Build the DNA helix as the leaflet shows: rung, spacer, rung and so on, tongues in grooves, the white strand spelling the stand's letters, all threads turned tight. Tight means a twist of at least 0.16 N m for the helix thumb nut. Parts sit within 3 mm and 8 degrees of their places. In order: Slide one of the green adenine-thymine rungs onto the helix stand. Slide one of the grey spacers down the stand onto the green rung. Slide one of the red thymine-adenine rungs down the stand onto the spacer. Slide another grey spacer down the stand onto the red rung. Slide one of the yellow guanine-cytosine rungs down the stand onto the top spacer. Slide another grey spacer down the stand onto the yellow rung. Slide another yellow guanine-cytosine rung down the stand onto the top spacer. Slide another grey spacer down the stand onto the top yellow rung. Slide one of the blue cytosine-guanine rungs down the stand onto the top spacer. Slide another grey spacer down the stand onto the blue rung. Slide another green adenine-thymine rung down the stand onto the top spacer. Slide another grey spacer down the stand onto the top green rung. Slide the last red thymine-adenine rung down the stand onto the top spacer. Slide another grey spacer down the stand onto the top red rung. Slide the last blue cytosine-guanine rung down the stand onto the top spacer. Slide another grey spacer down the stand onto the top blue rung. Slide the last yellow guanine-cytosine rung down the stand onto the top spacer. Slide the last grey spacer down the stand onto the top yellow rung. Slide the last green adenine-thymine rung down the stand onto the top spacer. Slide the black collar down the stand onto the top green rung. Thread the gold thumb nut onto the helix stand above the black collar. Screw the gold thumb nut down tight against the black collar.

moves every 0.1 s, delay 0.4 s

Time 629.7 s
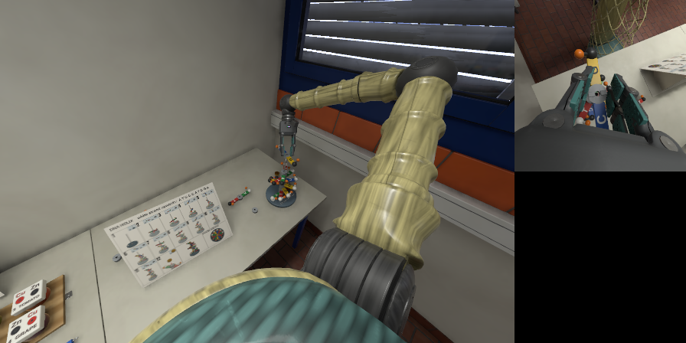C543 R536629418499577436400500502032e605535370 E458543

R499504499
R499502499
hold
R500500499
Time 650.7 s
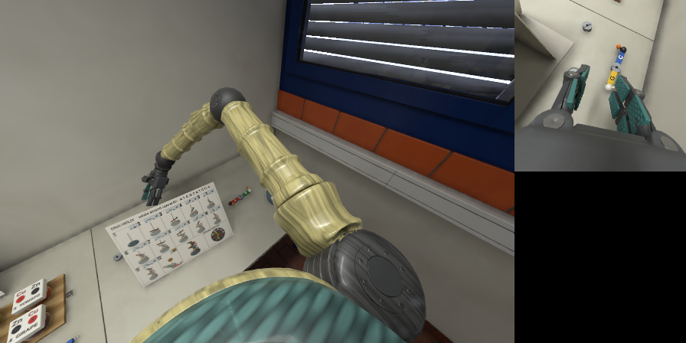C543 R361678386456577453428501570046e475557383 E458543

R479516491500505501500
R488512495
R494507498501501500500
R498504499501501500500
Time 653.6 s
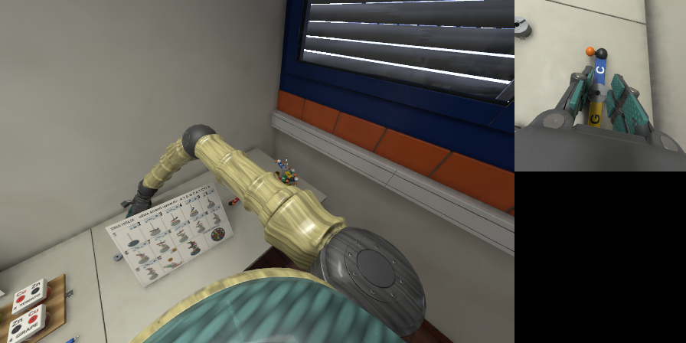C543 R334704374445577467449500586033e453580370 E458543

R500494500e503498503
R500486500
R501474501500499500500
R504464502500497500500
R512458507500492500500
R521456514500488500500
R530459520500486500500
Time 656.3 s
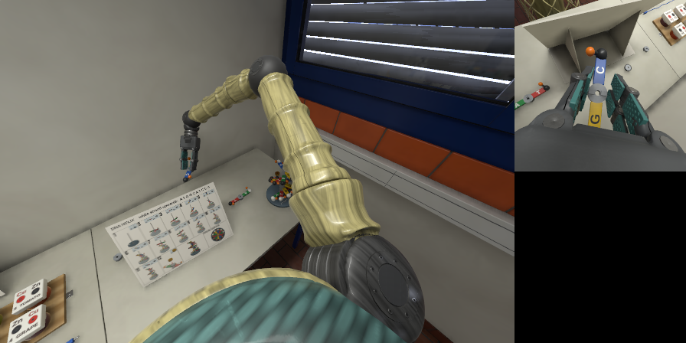C543 R421641412494577436400500509033e512535390 E458543

R553486510500486499500
R554487509500485499500e530490498
R554487508500485499500e532492498
R556489507500486499500
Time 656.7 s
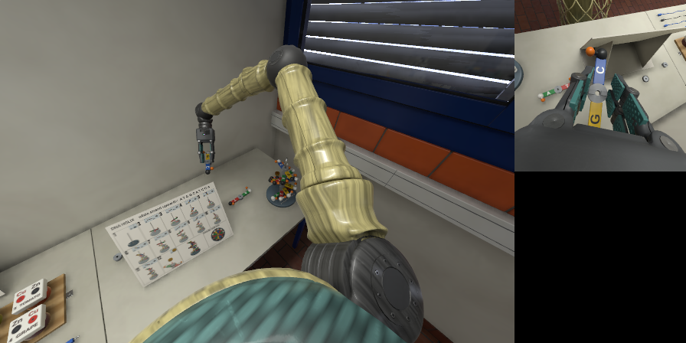C543 R441635417505577436400499492033e522531391 E458543

R556489506500486499500
R556490505500486499500
R555490504500486499500e535494494
R556492503500486499500e538495493
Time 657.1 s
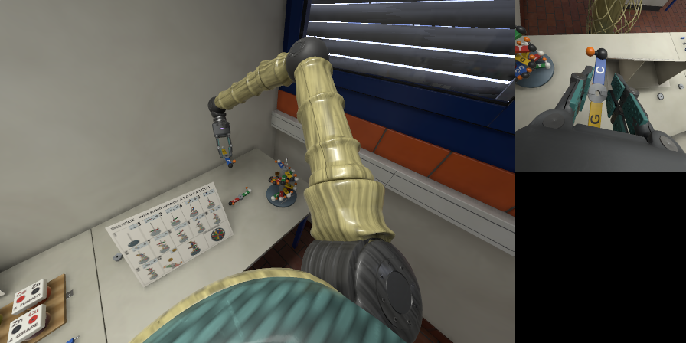C543 R467629421519577439405499469033e539526389 E458543

R556493502500485499500e538495491
R556495501500486499500e539496490
R556496499500486498500e540498489
R557498497500486498500e542500488
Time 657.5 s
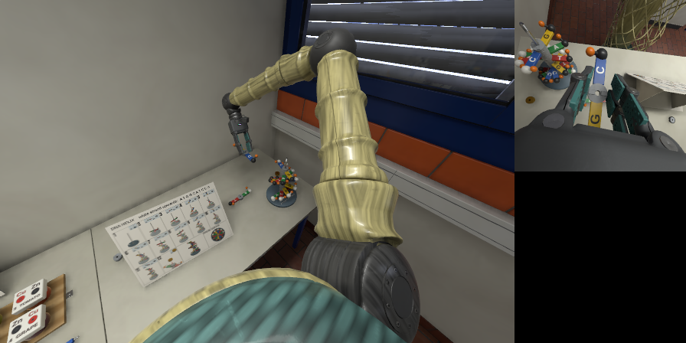C543 R491625423531577444413499450033e556522386 E458543

R555501496500486499500
R548504496500489499500
R538507496500492499500
R525508497e520507494
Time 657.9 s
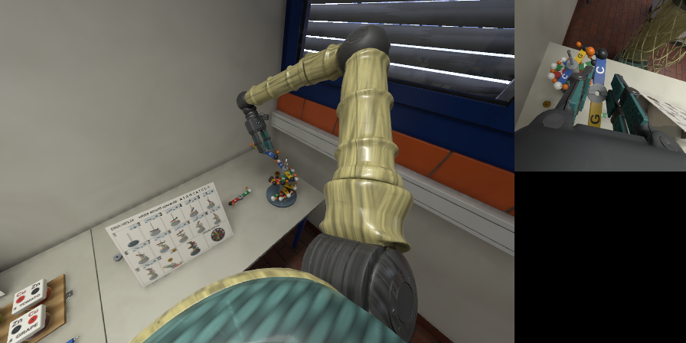C543 R515623423542577452425500434033e574521381 E458543

R514508497e512507498
R508506498e505504500
R504505499e502503500
R502503499
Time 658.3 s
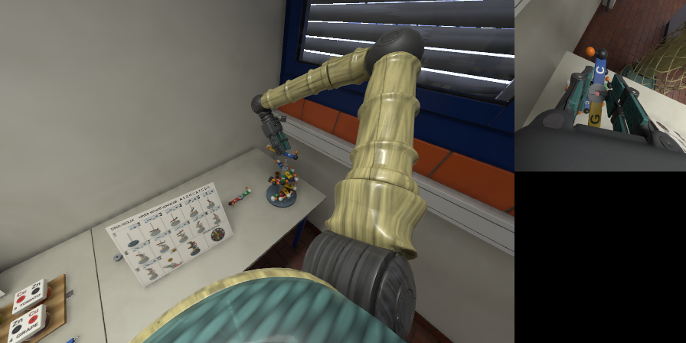C543 R533625422548577458435500424033e585523377 E458543

R501501499
hold
hold
hold
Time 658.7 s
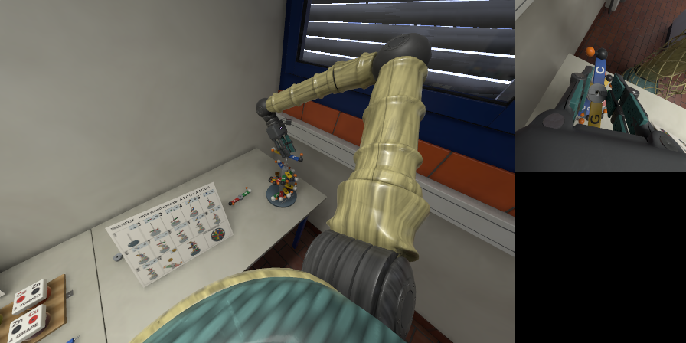C543 R537628421549577459436500424033e589525376 E458543

R500500498
R500501497
R500503497
R500504498
R499505498
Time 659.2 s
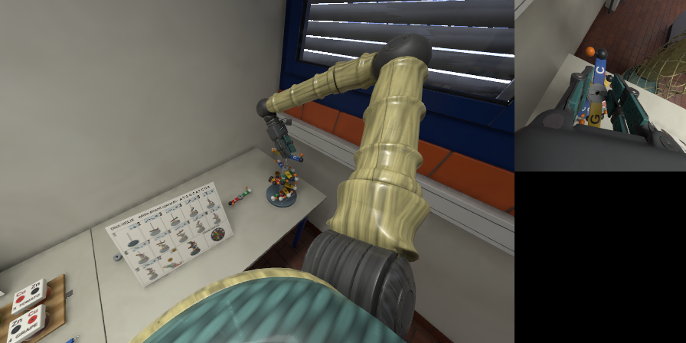C543 R538628421549577459436500423033e589525376 E458543

R499505499
R499505499
R499504499
hold
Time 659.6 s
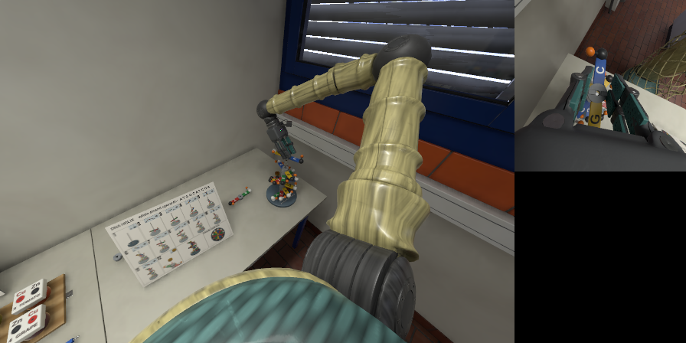C543 R538631420549577459436500423033e589525377 E458543

hold
hold
hold
R500502500
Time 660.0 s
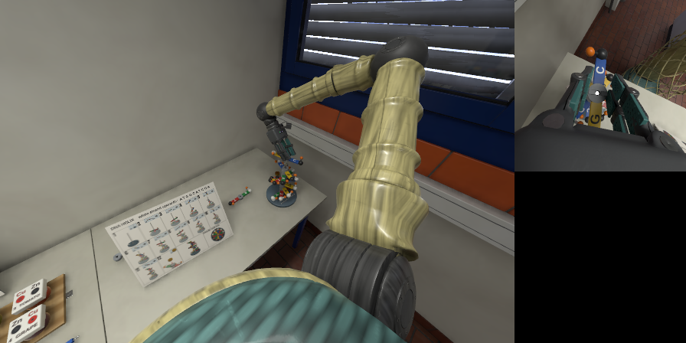C543 R538632420549577459436500423033e589526377 E458543

R500505500
R500508499
R500509499e500506503
R500511499e500507504
R499514499e498507504
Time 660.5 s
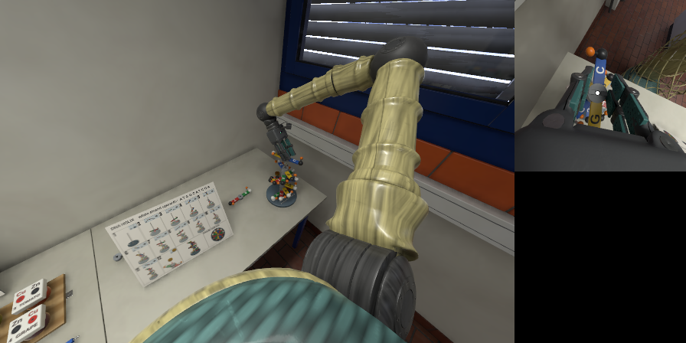C543 R538634420549577459436500424033e588526378 E458543

R499517499e496507505
R499518499e495509506
R500515499
R500511499
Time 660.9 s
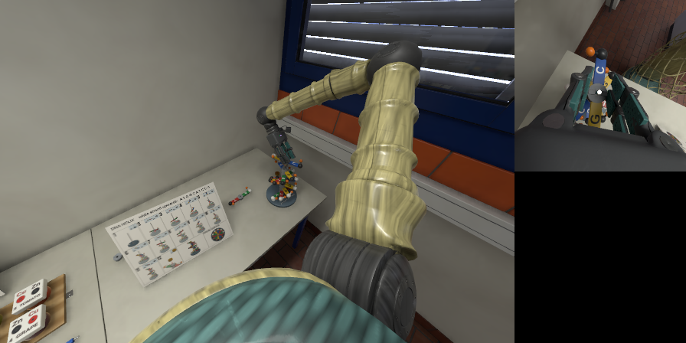C543 R538639420549577458436500423033e587529379 E458543

R500506500
R499503500
R499501499
R500501499
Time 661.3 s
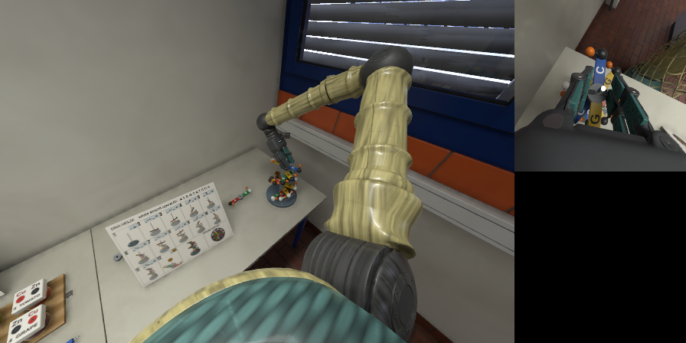C543 R538645420549576458436500423033e586531381 E458543

hold
hold
R499499500
hold
R500500499
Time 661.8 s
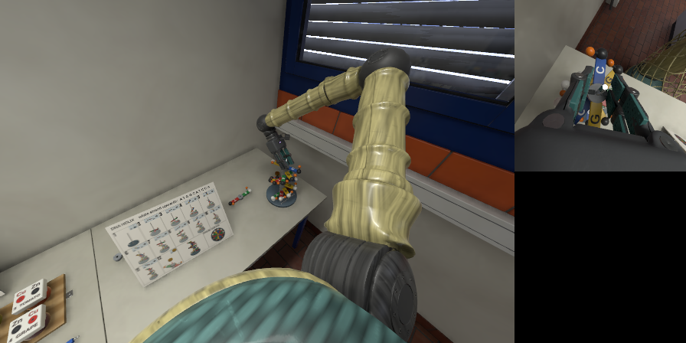C543 R538647420549577459436500423033e585532382 E458543

hold
R500500499500500500513
hold
hold
hold
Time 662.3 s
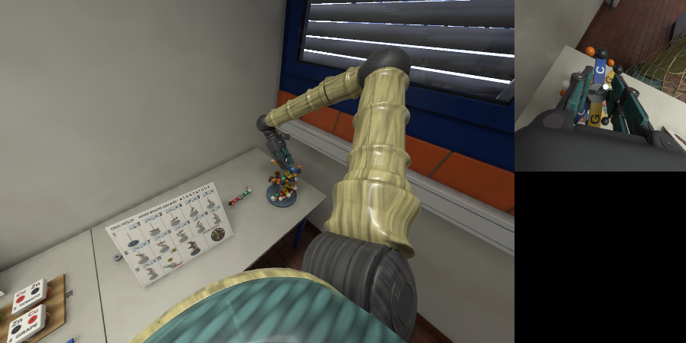C543 R538647420549577459436500423033e585532382 E458543

R497497501
R492492505
R486486509
R480479514e482492504
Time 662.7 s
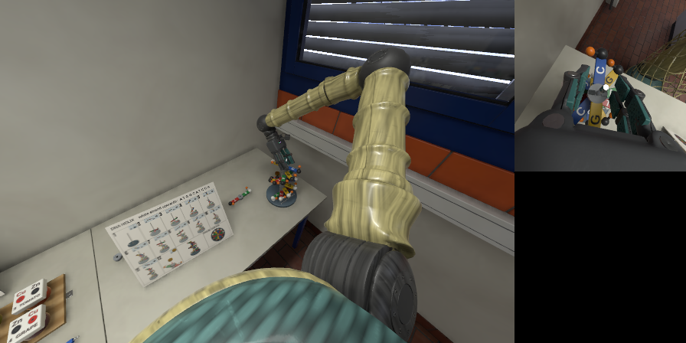C543 R538647420549577458436500423046e585532382 E458543

R473476518e476493506
R463479517500502500500e467493508
R454486512500505500500e459495510
R449496506500506500500e457499511
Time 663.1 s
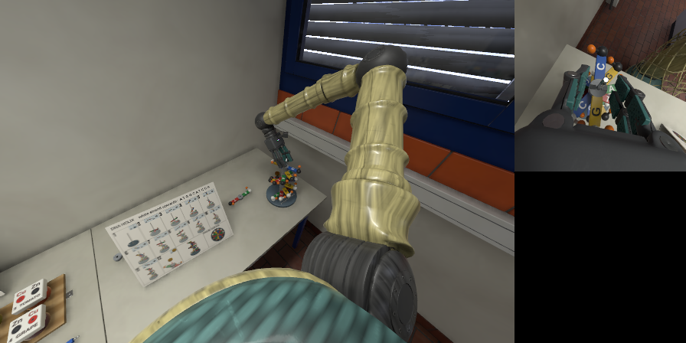C543 R534643423549577458436500424046e580529383 E458543

R447504500500506500500e457503511
R447507496501507500500e458505510
R447509494501507500500e460507508
R447509492500507501500e461508507
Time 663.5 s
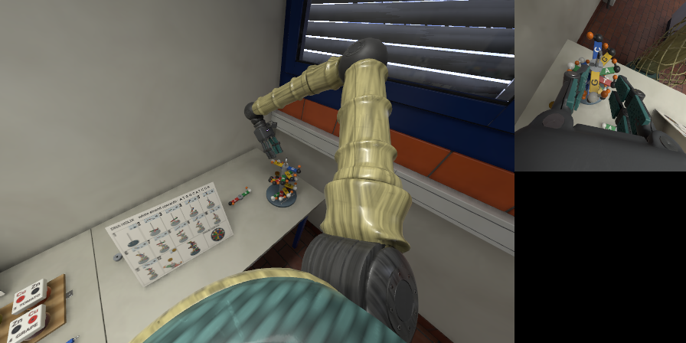C543 R517635430547576456432500427046e563527387 E458543

R447510490500507501500e462509506
R448511489500507501500e463509504
R449511487500507501500e463511504
R449511486500507501500e466511502
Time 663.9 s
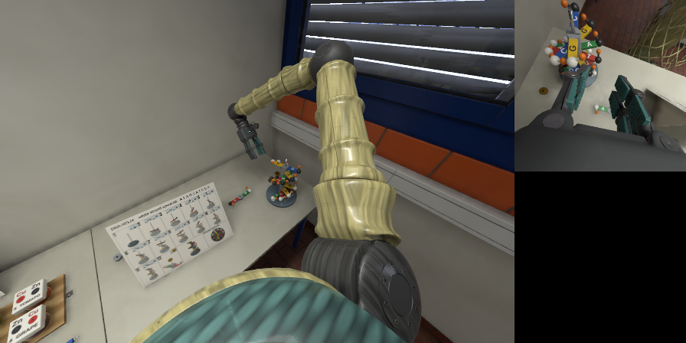C543 R494639429543576452425501434046e544530391 E458543

R449512485501507500500e466511501
R450512483501507500500e466512501
R451513482500507501500
R452513481500507501500
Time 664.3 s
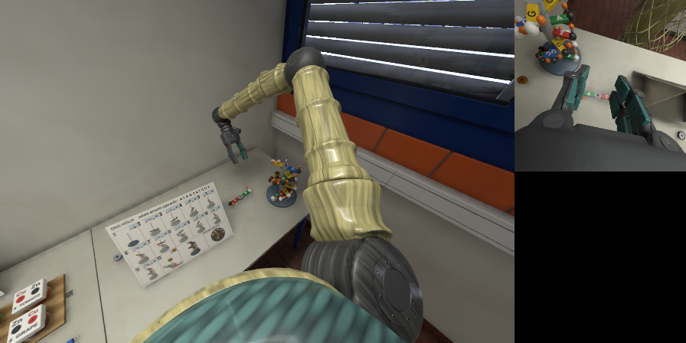C543 R471643424538576448419500441046e528535393 E458543

R453513480500507501500
R452513478500507501500e470513497
R452513478500507500500e471513495
R453514477500507500500e471514495
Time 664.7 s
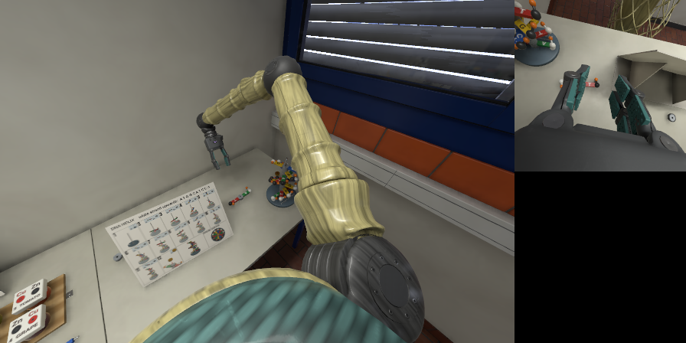C543 R450649418533576444414500450046e512540392 E458543

R453513476501507501500e472513495
R455514474501507501500e473513494
R456514473500507501500
R457514472500508500500
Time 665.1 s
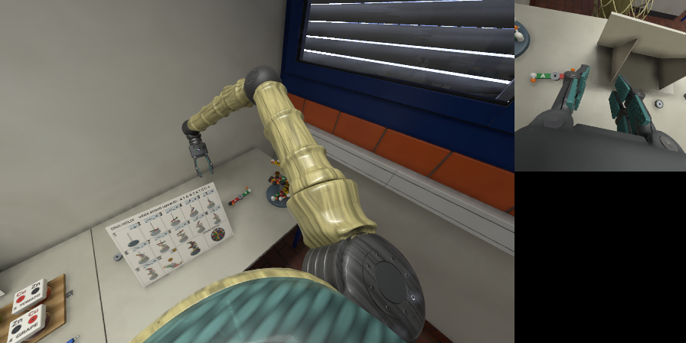C543 R429655409527576441409500458046e498546390 E458543

R456514472500508500500
R457514471500507501500e474514491
R458514470500507501500e476514491
R459515469501507500500e476513489
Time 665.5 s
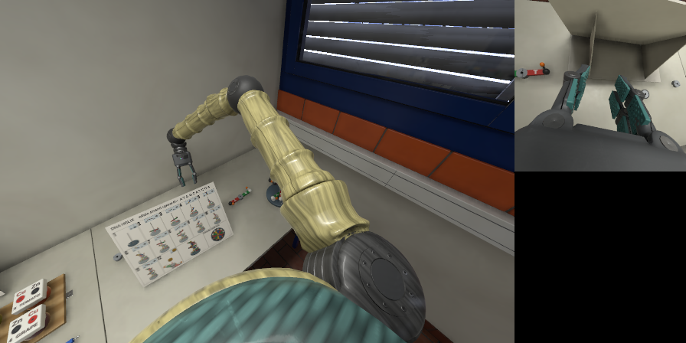C543 R411660399522576439406500466046e488550388 E458543

R460515468501507500500
R461516467500507501500
R461514467500507501500
R462515465500507501500
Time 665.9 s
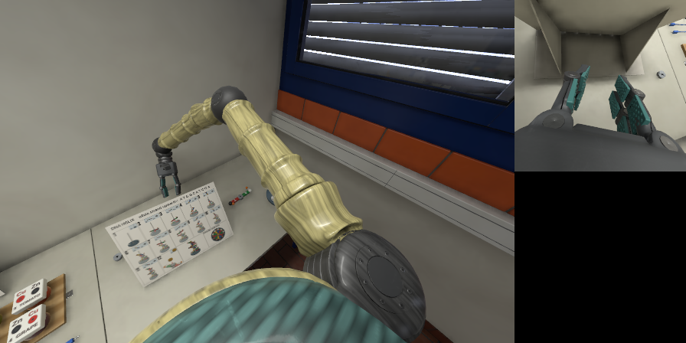C543 R390667385515576437403500478046e473558382 E458543

R463515465501508501500e479514488
R464516464501508500500
R465516464500507500500
R466516462500507501500
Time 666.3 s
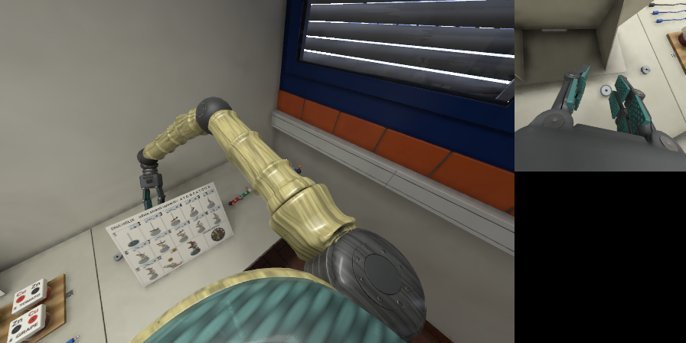C543 R373674371509576436401500487046e461564376 E458543

R467518461500507501500
R469517461500507501500
R471517463501507501500
R477517467501505500500e484514485
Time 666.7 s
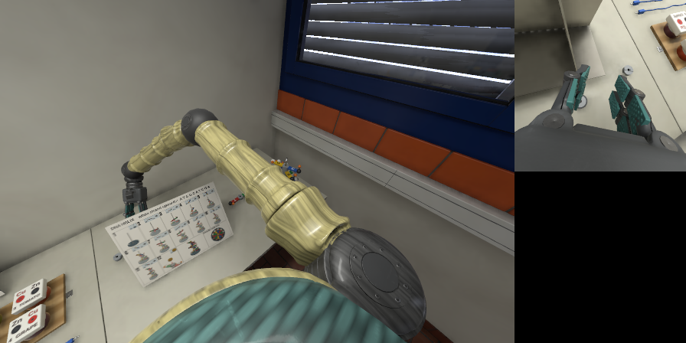C543 R357680355502576436400501497046e451570368 E458543

R482515473500503500500
R489513482500502501500
R494510488
R497506494
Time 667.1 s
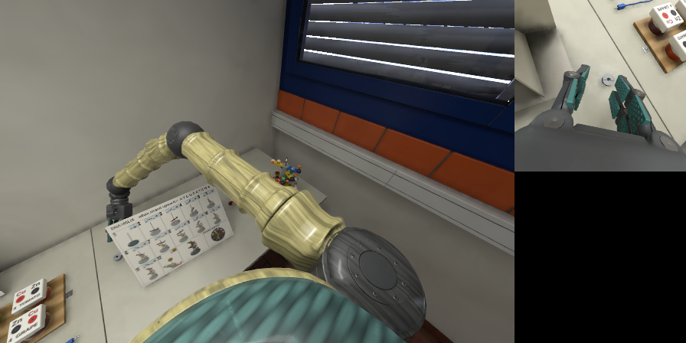C543 R345687340496576436400500506046e444574362 E458543

R499503497
hold
hold
hold
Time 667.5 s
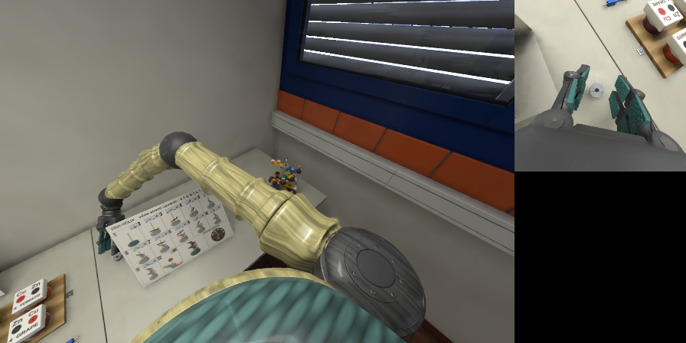C543 R339694331494576436400500509046e440580357 E458543

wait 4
R500507497
R500515494
R499519494
R499517497
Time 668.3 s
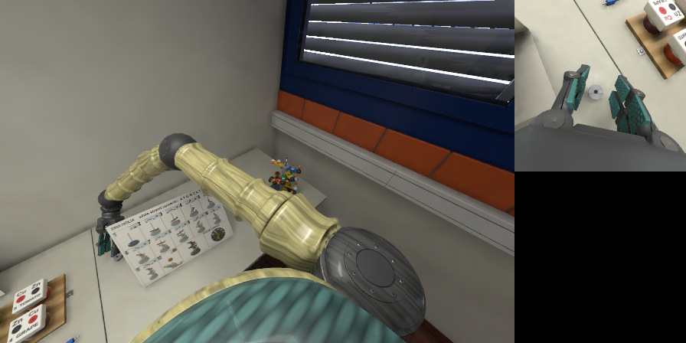C543 R339694331494576436400500509046e440580357 E458543

R500514499
R500510500
R500506500
R500504499
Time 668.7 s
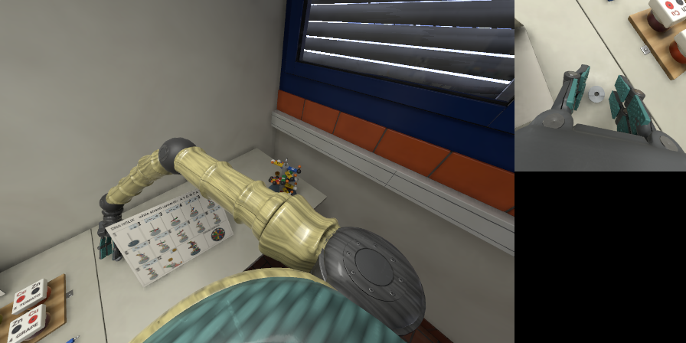C543 R338700329494576436400500509046e438586355 E458543

hold
R500500500
hold
hold
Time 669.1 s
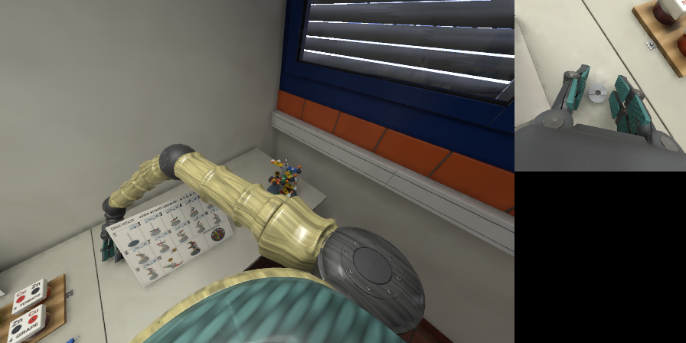C543 R338704329494576436400500509046e438589355 E458543

R500500500500500500460
R500500500500500500460
R500500499500500500460
R500500499500500500468
hold
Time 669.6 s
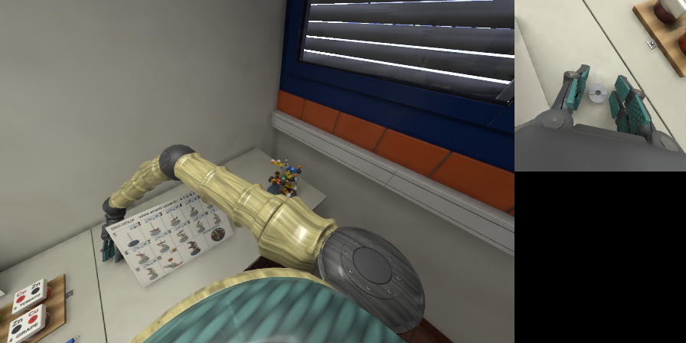C543 R338705329494576436400500509046e438589355 E458543

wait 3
R500494500
R500486500
R500474500
R501464500
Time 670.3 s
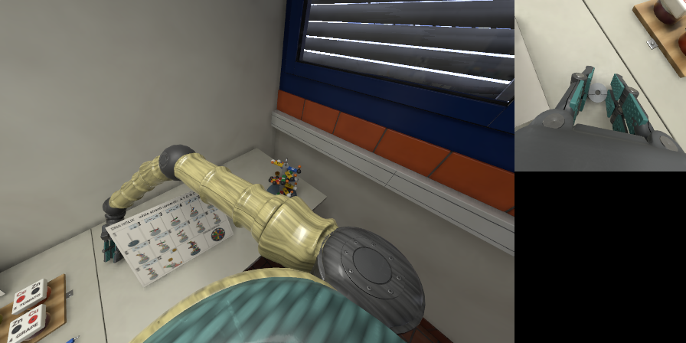C543 R338705329494576436400500509032e438589354 E458543

R501454500e506464508
R500447500500499499500e508462507
R500444500
R500444499
